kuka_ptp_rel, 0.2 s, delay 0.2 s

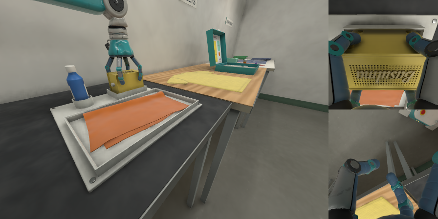R joints 92 87 -69 119 110 -93 -15, 391 -331 183, -1 0 -100, 37 93 0, 19, tips 0 -16 123, 96 0 109, 0 16 123, -95 0 110. L joints 88 52 -78 77 -84 85 58, 565 254 67, 0 -1 -100, 96 27 0, 89, tips 0 51 123, 51 0 123, 0 -51 123, -52 0 123. Torso joints 328. Base. Head 12 29. Camera 168 18 164, 86 18 -48, 20 -98 0

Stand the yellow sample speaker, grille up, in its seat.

R: GRIP(19.6)
L: GRIP(92.7)
L: SET_thumb({thumb_x 0.0, thumb_y 18.6, thumb_z 0.9})
L: SET_index({index_x 36.4, index_y 4.0, index_z 7.0})
L: SET_middle({middle_x 2.0, middle_y -36.7, middle_z 7.0})
L: SET_ring({ring_x -39.6, ring_y 4.0, ring_z 7.1})
